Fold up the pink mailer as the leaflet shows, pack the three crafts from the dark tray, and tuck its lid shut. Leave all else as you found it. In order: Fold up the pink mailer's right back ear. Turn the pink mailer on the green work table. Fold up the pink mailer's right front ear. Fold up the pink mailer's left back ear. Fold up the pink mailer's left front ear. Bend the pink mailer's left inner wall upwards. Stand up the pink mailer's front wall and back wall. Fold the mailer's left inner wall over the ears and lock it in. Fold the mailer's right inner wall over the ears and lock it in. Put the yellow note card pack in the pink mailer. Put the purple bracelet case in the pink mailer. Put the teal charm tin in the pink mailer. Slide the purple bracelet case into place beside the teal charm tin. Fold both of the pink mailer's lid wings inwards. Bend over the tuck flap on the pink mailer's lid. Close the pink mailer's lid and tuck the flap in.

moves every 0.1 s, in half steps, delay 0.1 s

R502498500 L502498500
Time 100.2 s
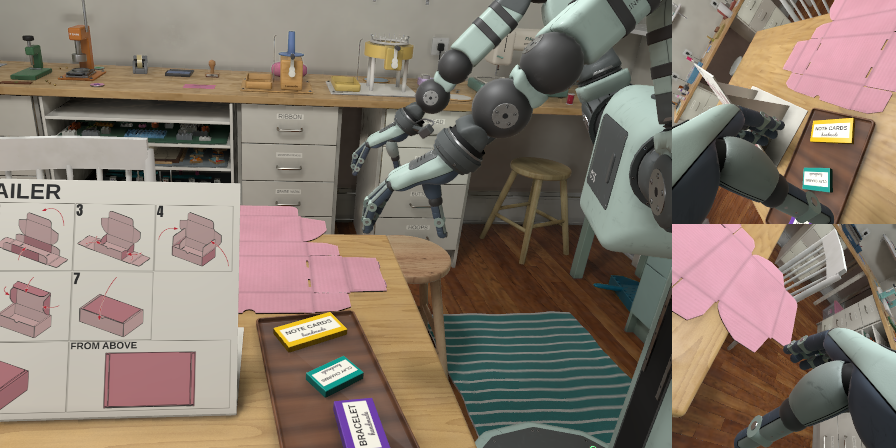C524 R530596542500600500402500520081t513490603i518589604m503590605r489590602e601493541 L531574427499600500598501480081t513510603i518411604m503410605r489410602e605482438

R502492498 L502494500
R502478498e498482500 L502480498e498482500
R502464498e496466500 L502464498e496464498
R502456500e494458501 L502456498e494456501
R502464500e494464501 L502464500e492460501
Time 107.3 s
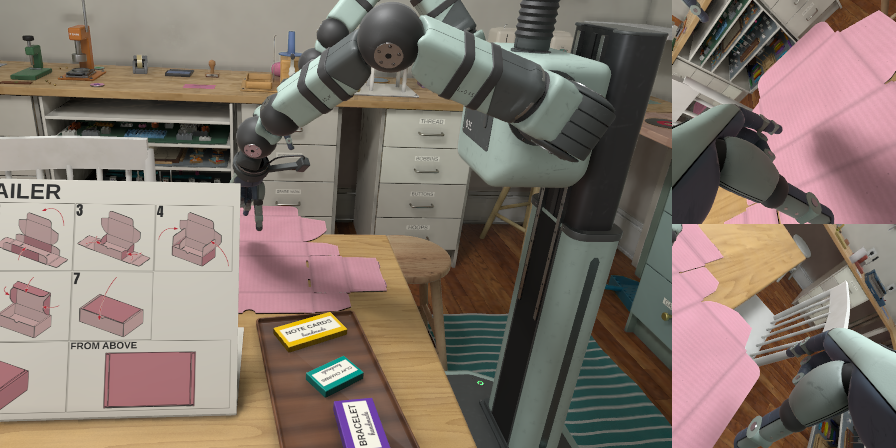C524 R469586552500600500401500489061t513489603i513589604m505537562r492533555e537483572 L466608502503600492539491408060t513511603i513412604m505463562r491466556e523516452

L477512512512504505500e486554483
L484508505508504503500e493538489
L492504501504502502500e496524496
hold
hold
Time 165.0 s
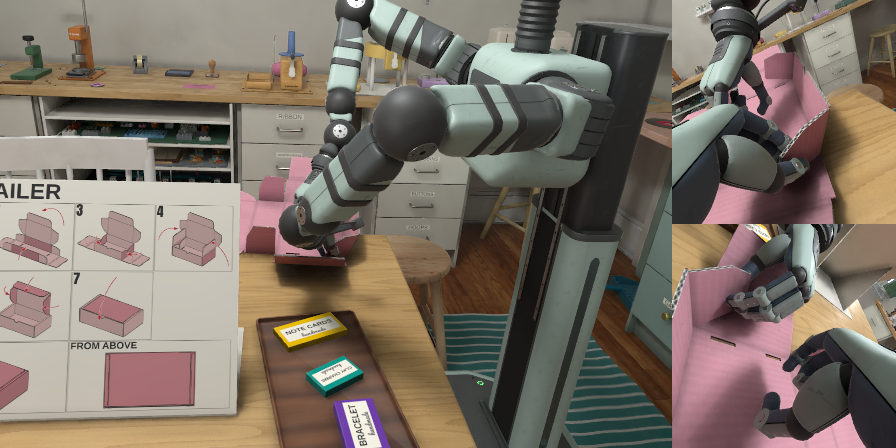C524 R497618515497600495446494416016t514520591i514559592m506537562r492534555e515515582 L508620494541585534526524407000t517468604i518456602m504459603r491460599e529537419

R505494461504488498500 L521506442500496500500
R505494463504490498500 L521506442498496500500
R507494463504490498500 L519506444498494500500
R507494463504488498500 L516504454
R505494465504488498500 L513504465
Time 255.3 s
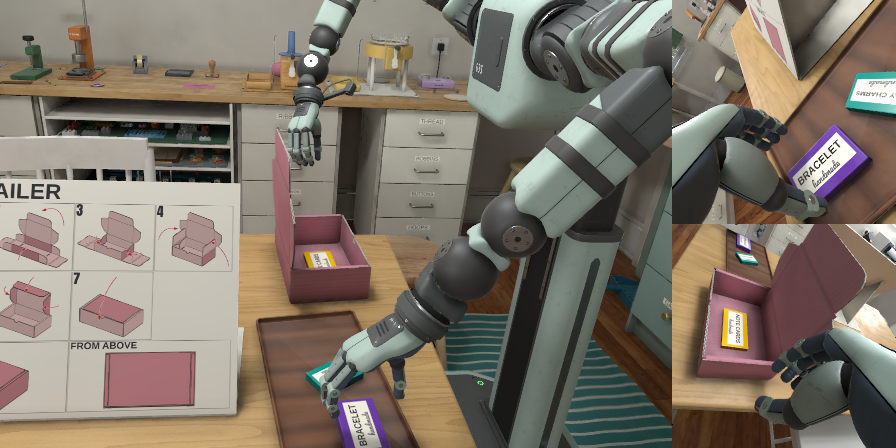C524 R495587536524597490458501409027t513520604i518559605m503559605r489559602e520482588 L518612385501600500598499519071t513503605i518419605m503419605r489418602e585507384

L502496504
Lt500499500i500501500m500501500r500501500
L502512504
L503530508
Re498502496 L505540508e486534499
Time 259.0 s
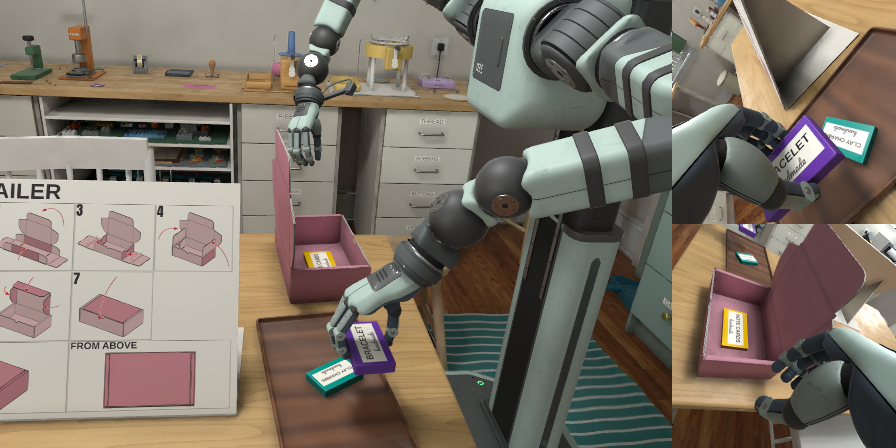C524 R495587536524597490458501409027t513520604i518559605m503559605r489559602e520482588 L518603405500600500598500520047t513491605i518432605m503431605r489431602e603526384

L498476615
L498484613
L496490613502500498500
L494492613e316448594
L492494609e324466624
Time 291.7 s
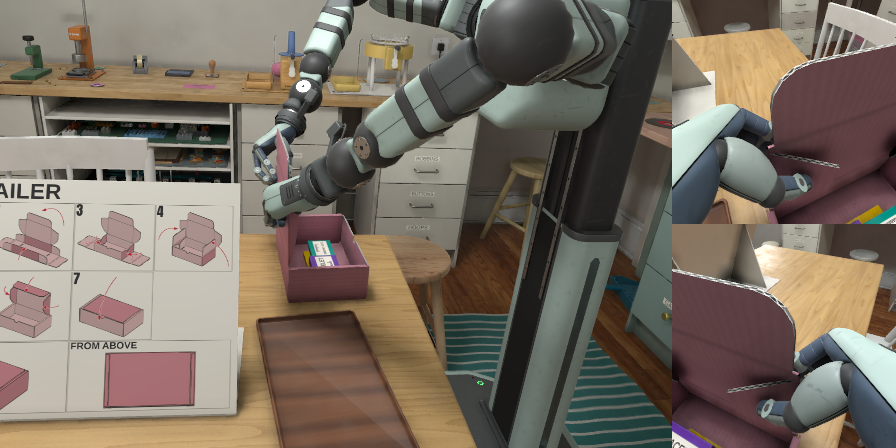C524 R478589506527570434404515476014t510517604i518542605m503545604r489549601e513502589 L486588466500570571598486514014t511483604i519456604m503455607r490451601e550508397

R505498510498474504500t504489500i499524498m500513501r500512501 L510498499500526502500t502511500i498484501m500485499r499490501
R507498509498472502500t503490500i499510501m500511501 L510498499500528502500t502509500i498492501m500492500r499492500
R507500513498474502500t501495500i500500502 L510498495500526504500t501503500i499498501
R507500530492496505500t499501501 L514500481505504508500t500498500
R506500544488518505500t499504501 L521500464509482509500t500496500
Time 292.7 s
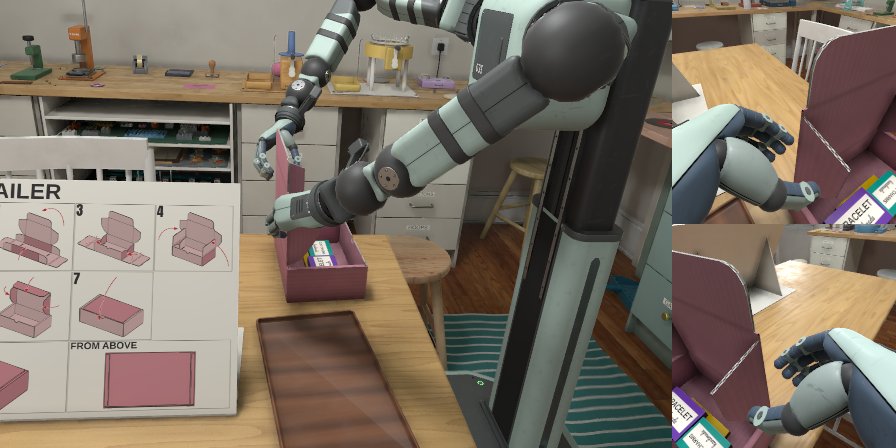C524 R480589520534567434408507460043t513509604i518564605m503564605r489565602e518505600 L492588456505567574600494498042t513490604i518436606m503436605r489435602e560510390

Rt500503500 Lt500497500
Rt500503500 L504498500t500497500
hold
R494502501500498504500t500499500i500503500m500503500r500503500 L500492502500498500500i500502500m500501500r500502500
R466522503501476516500t499495500i500506500m500507500r500506500 L500458502498494502500t500496500i500505500m500505500r500505500
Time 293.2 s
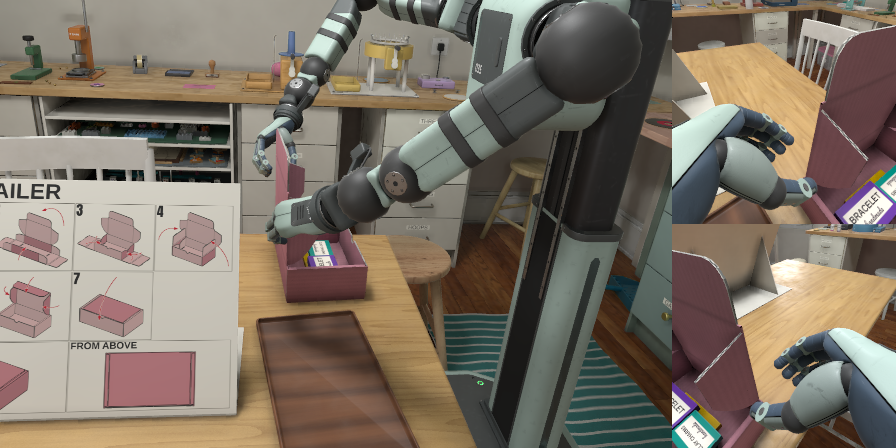C524 R479589524534567434409507460039t513513604i518564605m503564605r489565602e519505602 L493588452506567574600493498038t513486604i518436606m503436605r489435602e563510389

R438542499503454530500t499493500i500507500m500508500r500507500 L498418502496492502500t500496500i500505500e541476486
R444558477503440538500t500495500m500505500 L495398508496490504500t500496500m500504500e545472486
R469564448503436540500 L493396517496488504500i500502500m500501500
R494564428503436540500 L493398531496488504500t501490498i500506498m500502499
R507558423503438540500 L490408545496490502500t500499500i500501500m500501500
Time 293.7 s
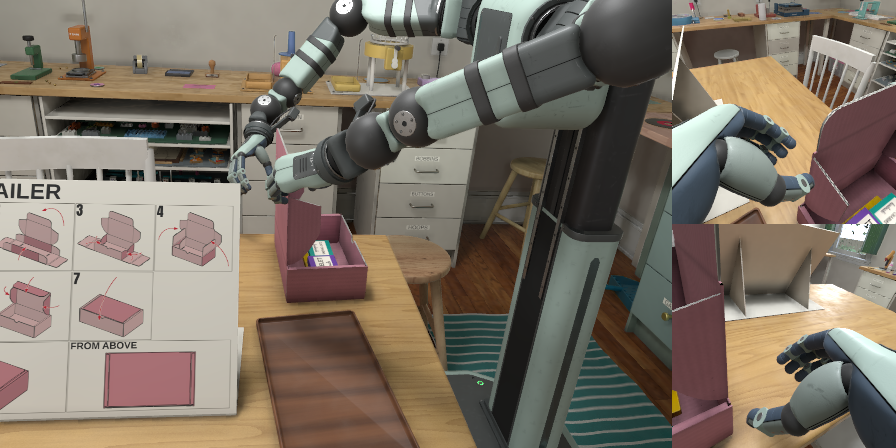C524 R468601519539577450433488427052t513507604i518572605m503572605r489572602e511521586 L491569453498569573600496506028t513482604i518441605m504441605r489440602e572504387

R515550420502438542500 L486424566496490502500t500497500i500502500m500501500
R519546420502438542500 L483446584496488502500t499503501i500497501m500500501
R525540420503438540500 L482482598498488504500
R531534423503442538500e529562401 L484510598498490504500
R524520450502462526500 L492516565t500501500
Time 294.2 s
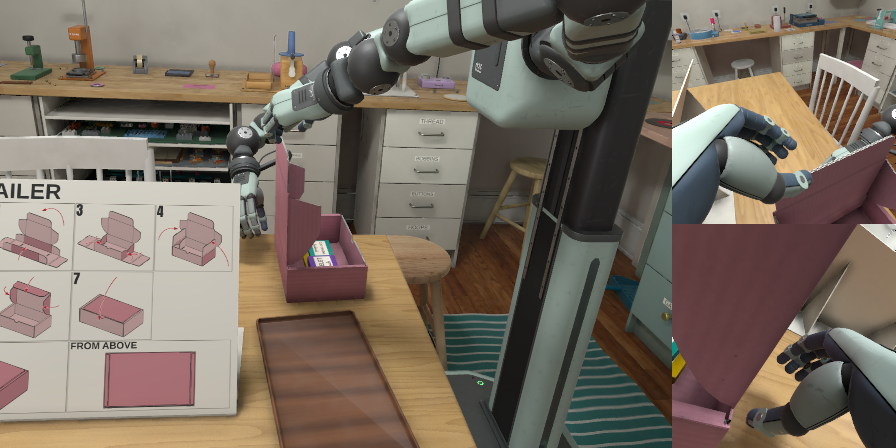C524 R472615498531591473491475404052t513507604i518572605m503572605r489572602e513543560 L487553471488571570599499517025t513479604i518442605m504442605r489440602e561492394

R511504483501486512500 L500506526500498502500
hold
R504496502500500500500 L504498502
hold
hold
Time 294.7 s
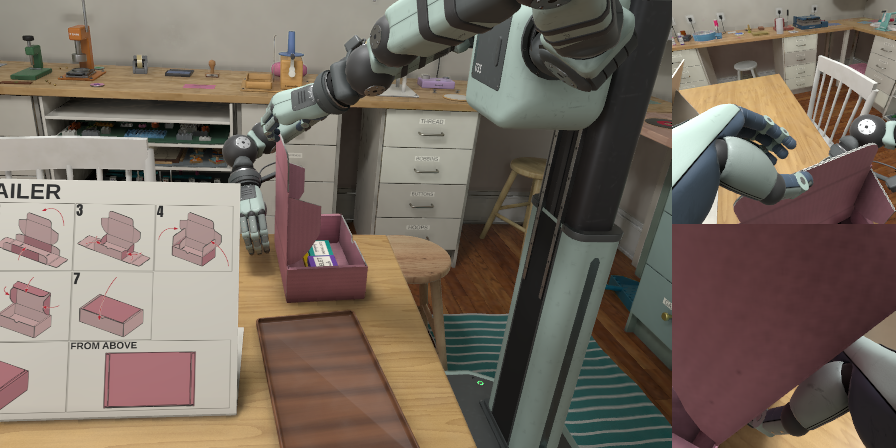C524 R475618492524595479511476404052t513507604i518572605m503572605r489572602e516547551 L485555479486571569598501520026t513480604i518441606m504442606r489440602e553490399

R502496504
hold
R505494506
R507494505
hold
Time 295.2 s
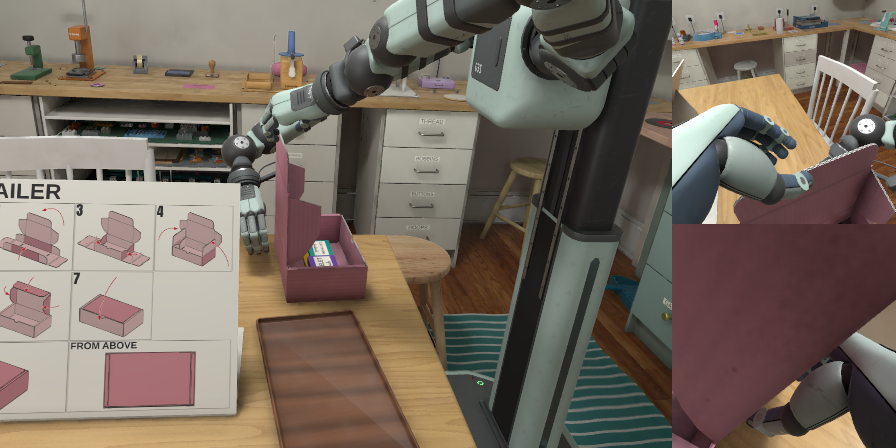C524 R474618492524595479511475404052t513507604i518572605m503572605r489572602e516547551 L485555479486571569598501520026t513480604i518441606m504442606r489440602e553490399

hold
R512498503 L499520510
R522498504 L496540520500500498500
R525500506500502500500 L496550524
R523500508 L496544522
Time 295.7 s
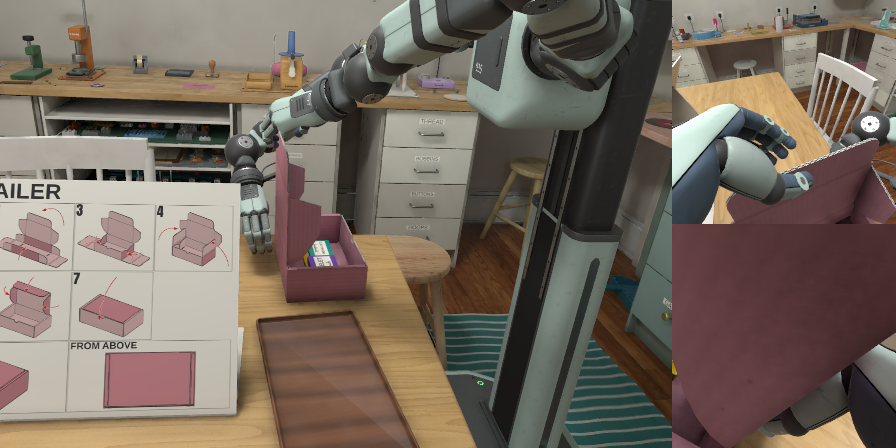C524 R476617492524595479511476404052t513507604i518572605m503572605r489572602e514544554 L485559481486571569598500520026t513480604i518441606m504442606r489440602e550492401

R517498507 L499528514500502500500
hold
hold
hold
hold
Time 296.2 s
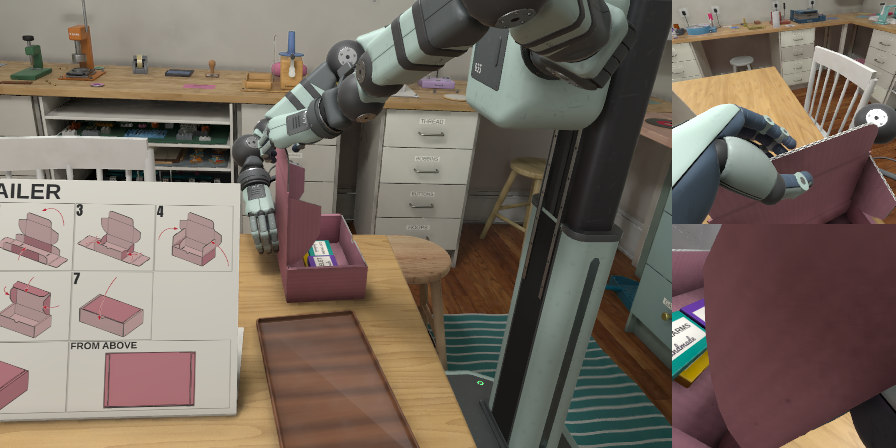C524 R479618493524595479510476404052t513507604i518572605m503572605r489572602e512539555 L484566483487571569598500519026t513480604i518441606m504442606r489440602e545495403

hold
R504498500
R504500500
hold
hold
hold
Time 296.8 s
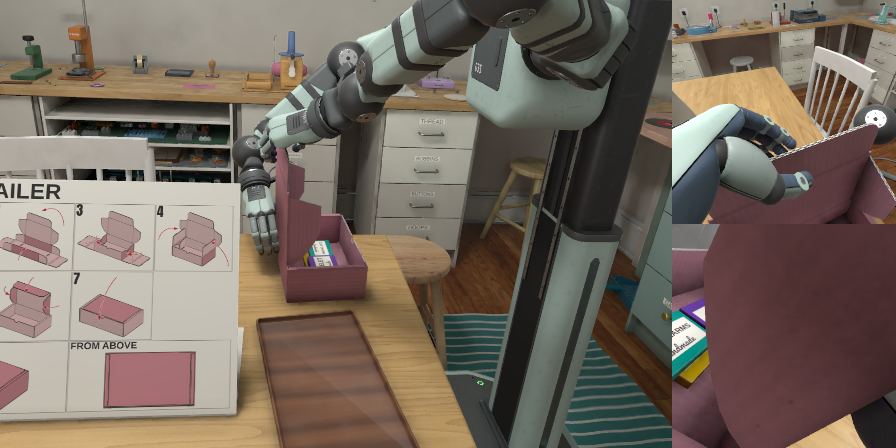C524 R479618493524595478510476404053t513507604i518572605m503572605r489572602e512540555 L484566483487571569598500519026t513480604i518441606m504442606r489440602e545495403

Lt500497500i500504500m500504500r500503500
Lt500495500i500506500m500506500r500505500
Li500506500m500506500
Lt500496500i500506500m500506500r500505500
Lt500496500i500506500m500506500r500505500
Lt500496500i500506499m500506499r500505500
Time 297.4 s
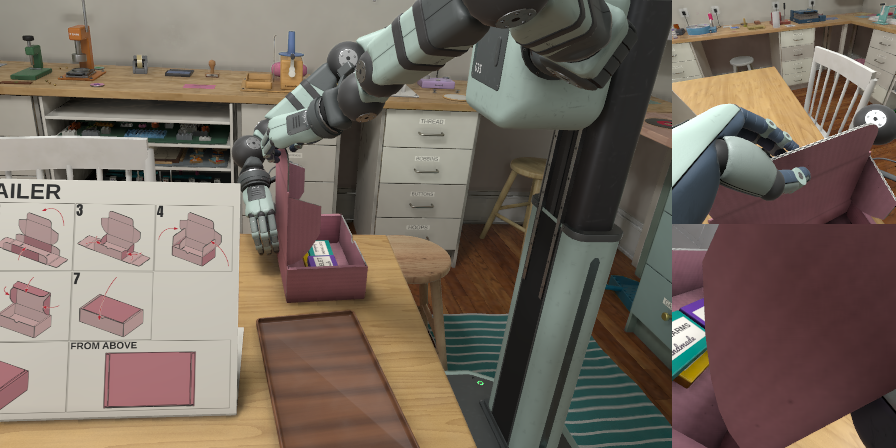C524 R479618493524595478510476404053t513507604i518572605m503572605r489572602e512540555 L484566483487571569598500519013t513475604i518449606m504449606r489446602e545495403

Lt500496500i500506499m500506499r500505500
Lt500496500i500506500m500506500r500505500
Lt500496500r500505500
Lt500496500m500503500r500505500
Lt500497499i500503499m500501499r500506500
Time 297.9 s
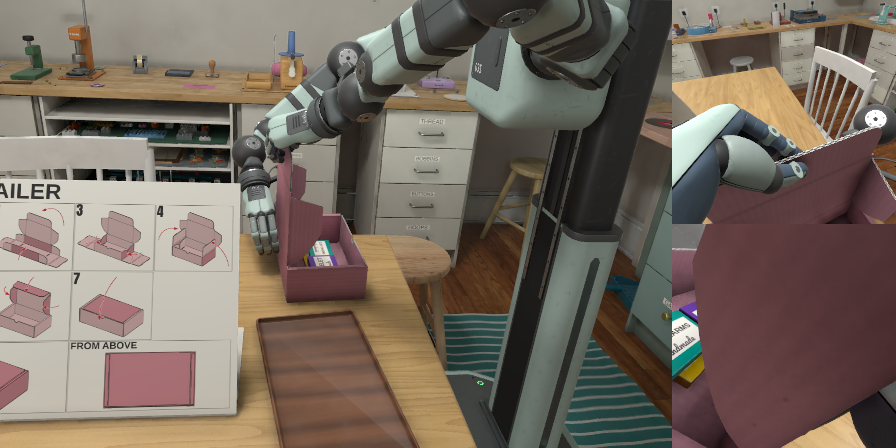C524 R479618493524595478510476404053t513507604i518572605m503572605r489572602e512540555 L484566483487571569598500519001t513470605i518456606m503456606r489454602e545495403

Lt501492497i500505498m500503498r500507500
Lt501487495i499508497m500504498r501504499
Lt501485495i499507497m500504498
Lt501485494i499507497m500504498r501504498
L508500505497500512500r500503499
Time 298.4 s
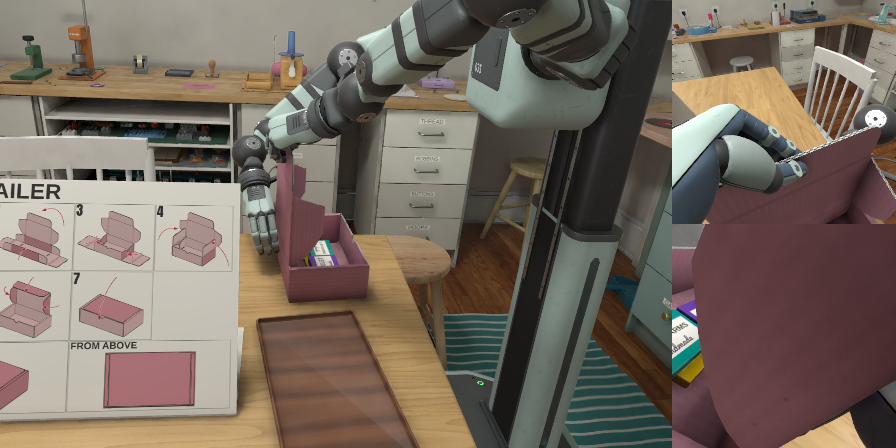C524 R479618493524595478510476404053t513507604i518572605m503572605r489572602e512540555 L484566483487571569598500519000t513469604i518458605m503458605r489458603e545495403

L521500508493500537500
L529502508492500551500t501486495i499508497m501504498r501503499
L528504504492498551500
L524508504492498547500i499510496
L522512504490498547500
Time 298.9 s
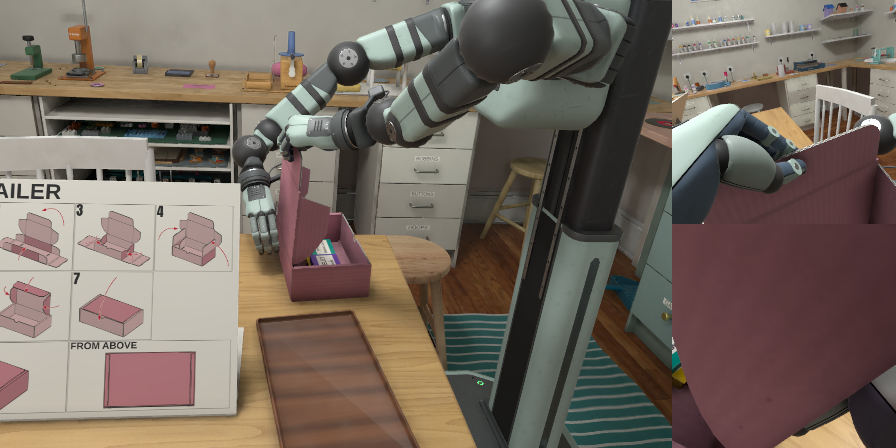C524 R479618493524595479510476404053t513507604i518572605m503572605r489572602e512540555 L488566485464566565593534517000t514467604i517456606m503458605r490460602e546508400

L524516504490500549500e496624518
L524522502491498553500t499488496i500512495e506628524
L522526502489498555500e522624524
R502498500 L520530502489498555500t496491496i499512495e532612525
L518534502489498553500e536596525
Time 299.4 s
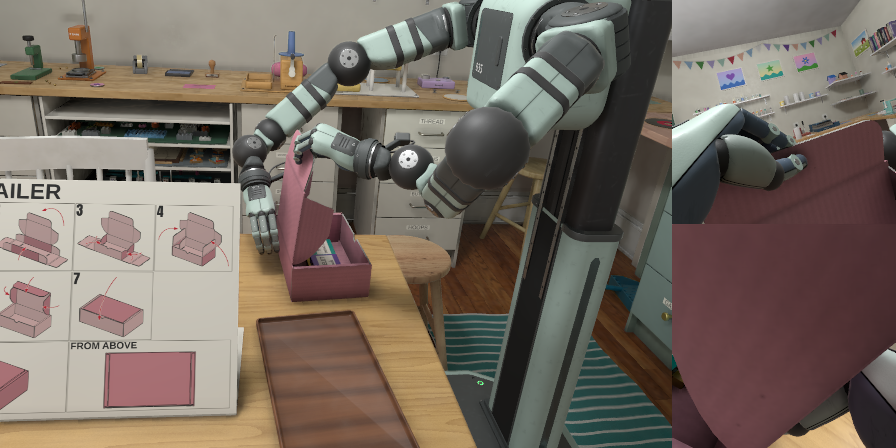C524 R479618493524595478510476404053t513507604i518572605m503572605r489572602e512540555 L493568486436548560567573513000t518464603i520453607m504458605r490461602e547539403

L514538503488498551500e536586527
L512540503488498551500t493495498i498515495e535578531
L508540501490498549500e533570533
L506540501490500547500t492495498m500506497r500502499e533564537
Rt501499500 L504540502490500543500i498516494r501504498e534560541
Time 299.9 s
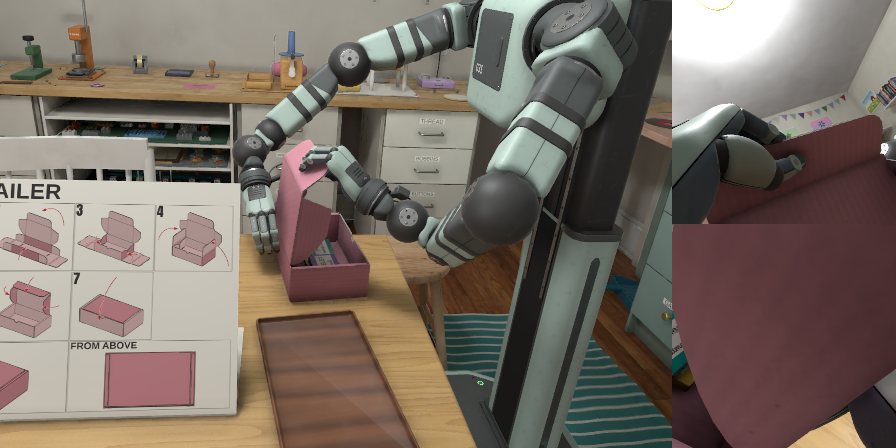C524 R479618493524595478510476404052t512507604i518572605m503572605r489572602e512541555 L496574486420519556527596506000t516464603i519453607m503456606r489458603e556559410

L502538500491500539500r501506497e532558545
L500530500494500527500r502508496e521542536
L500520500i498511496
L502510500498500502500
Lt498489496i499508497
